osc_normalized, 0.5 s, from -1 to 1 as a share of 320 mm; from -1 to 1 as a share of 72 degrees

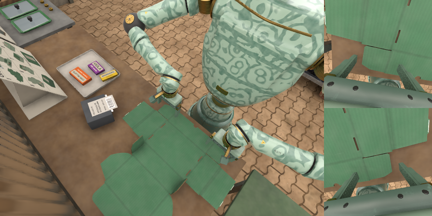R 332 -149 38, -1 4 -100, -1 -100 -4, 102. L 337 150 37, 0 -4 -100, -1 -100 4, 101. Base. Camera 712 98 773, -42 -31 -85, -68 73 7

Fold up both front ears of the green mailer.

[0.004, 0.018, -0.064, 0.000, 0.000, 0.000, -0.85, -0.006, -0.006, -0.062, 0.000, 0.000, -0.003, -0.84, 0.000, 0.000, 0.000]
